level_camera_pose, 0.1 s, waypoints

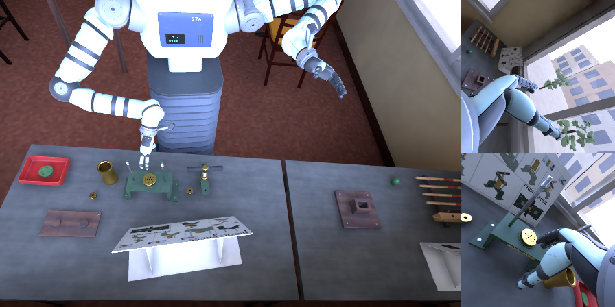R -203 954 571, 0 100 -1, -25 -1 -97, 76, tips 13 -5 105, 20 83 106, 5 84 105. L 341 477 567, -11 -17 -98, -92 -35 17, 81, tips 13 10 103, 18 -89 104, 3 -89 105. Base. Camera 1094, 11 83 54, 99 -13 0
R449738393500600499475499403076t500500500i500500500m500500500 L585619392489483402408465517081t500500500i500500500m500500500 B500500500

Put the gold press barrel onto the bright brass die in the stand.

R425736398501599490475490404077
